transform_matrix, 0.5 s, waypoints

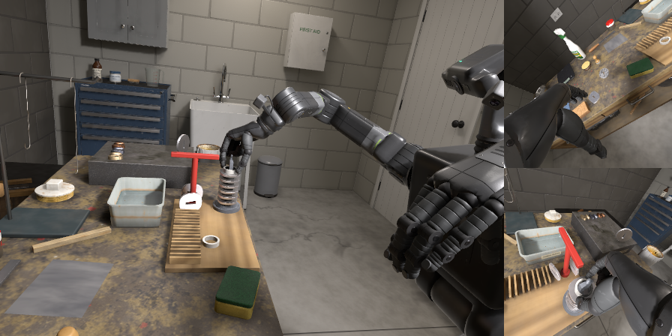R 552 -278 136, 25 23 -94, 69 -72 0, 25, tips 15 17 124, 15 70 126, 7 45 66, -10 42 59, -22 40 54. L 381 281 238, 0 0 -100, -100 0 0, 96, tips 15 12 123, 21 -106 124, 4 -106 125, -13 -107 122, -28 -104 102. Base. Camera 657 542 411, -19 -93 -32, -98 16 12
right matrix: 0.678 0.691 0.249 0.552 0.650 -0.723 0.235 -0.278 0.342 0.003 -0.940 0.136; gripper: 0.025; thumb: 0.015 0.017 0.124; index: 0.015 0.070 0.126; middle: 0.007 0.045 0.066; ring: -0.010 0.042 0.059; little: -0.022 0.040 0.054
left matrix: -0.002 -1.000 -0.001 0.381 -1.000 0.002 -0.001 0.281 0.001 0.001 -1.000 0.238; gripper: 0.096; thumb: 0.015 0.012 0.123; index: 0.021 -0.106 0.124; middle: 0.004 -0.106 0.125; ring: -0.013 -0.107 0.122; little: -0.028 -0.104 0.102
base: 0.000 0.000 0.000

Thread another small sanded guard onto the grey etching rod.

right matrix: 0.703 0.664 0.255 0.552 0.626 -0.748 0.221 -0.278 0.337 0.004 -0.941 0.150; gripper: 0.055; thumb: 0.015 -0.002 0.125; index: 0.015 0.094 0.126; middle: 0.007 0.044 0.073; ring: -0.010 0.041 0.063; little: -0.022 0.040 0.057
